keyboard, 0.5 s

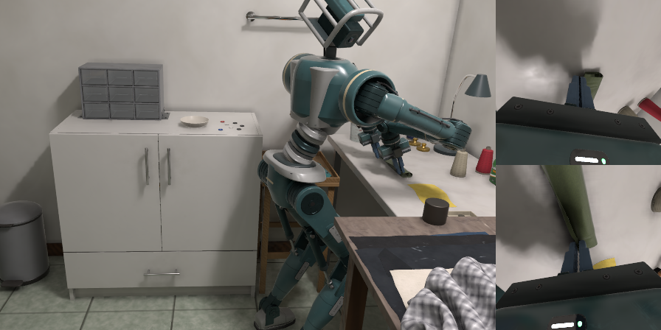R 632 629 1689, 41 91 3, 91 -41 6, 6. L 596 632 1880, 40 91 2, 91 -40 6, 2. Base. Camera 1416, 1 35 94, 100 -4 0

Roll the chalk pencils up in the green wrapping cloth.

R> a3 f6 l1 x2 L> a1 f4 l1 x2
